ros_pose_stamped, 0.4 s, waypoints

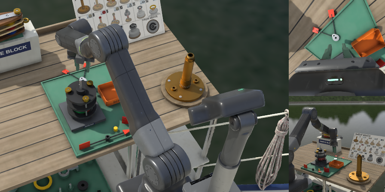R 724 19 108, 5 -3 -100, -58 -82 0, 33. Base. Camera -601 515 1580, 56 -34 -76, -46 -89 6
pose: {position: {x: 0.7245, y: 0.0190, z: 0.1083}, orientation: {x: 0.952, y: -0.304, z: 0.028, w: 0.007}}
gripper: {position: 0.0334}
base: {forward: 0.0000, left: 0.0000, turn_left: 0.000}

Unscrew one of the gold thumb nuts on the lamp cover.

pose: {position: {x: 0.6890, y: 0.0250, z: 0.1671}, orientation: {x: 0.725, y: -0.689, z: 0.010, w: 0.009}}
base: {forward: 0.0000, left: -0.0001, turn_left: 0.000}
